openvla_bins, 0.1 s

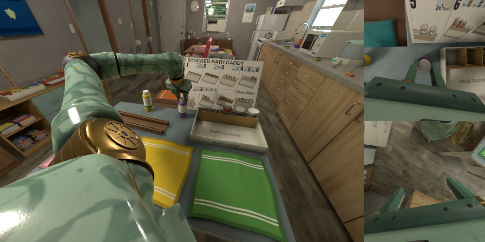R 399 276 -37, 0 79 61, -47 -54 70, 110. L 3 -115 669, 18 53 83, 88 29 -38, 31. Base. Head 62 38. Camera 434, 0 -79 -61

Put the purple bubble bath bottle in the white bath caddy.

128 128 128 128 128 128 255 129 121 122 128 128 128 46 128 128 128 128 128
